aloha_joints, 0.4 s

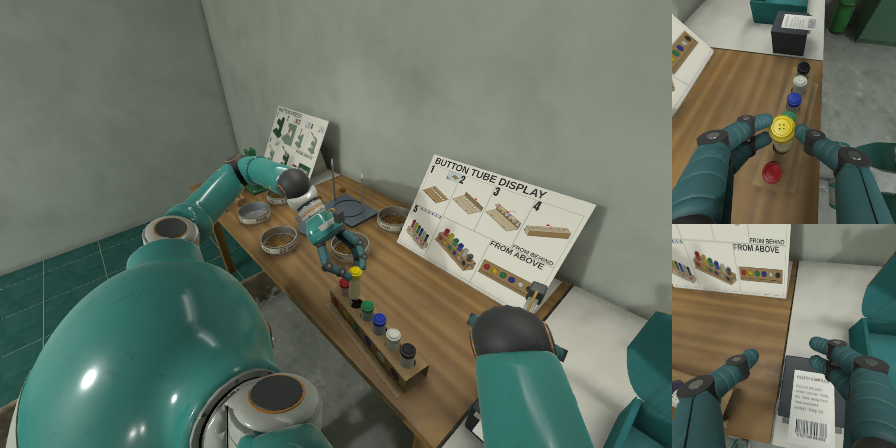R joints 97 129 -55 137 96 -48 125, 463 -341 191, 66 13 -74, 20 -98 1, 55, tips 0 -37 145, 12 36 147, -12 36 147. L joints 107 68 -53 134 -86 56 -78, 394 -18 161, 13 -69 -71, -99 -15 -4, 22, tips 0 19 145, 12 -20 147, -12 -20 147. Torso joints 348. Base. Camera 71 -423 646, 48 67 -57, 79 -61 -6
[1.872, 1.194, -0.933, 2.341, -1.506, 0.982, -1.359, 0.18, 0.000, 0.019, 0.145, 0.012, -0.020, 0.147, -0.012, -0.020, 0.147, 1.700, 2.252, -0.957, 2.396, 1.668, -0.846, 2.174, 0.44, 0.000, -0.037, 0.145, 0.012, 0.036, 0.147, -0.012, 0.036, 0.147, 0.348, 0.000, 0.000, 0.000]

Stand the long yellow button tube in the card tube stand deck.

[1.794, 1.188, -0.969, 2.363, -1.604, 0.942, -1.363, 0.06, 0.000, 0.011, 0.142, 0.012, -0.014, 0.145, -0.012, -0.012, 0.144, 1.700, 2.252, -0.957, 2.396, 1.668, -0.846, 2.174, 0.44, 0.000, -0.037, 0.145, 0.012, 0.035, 0.147, -0.012, 0.036, 0.147, 0.348, 0.000, 0.000, 0.000]
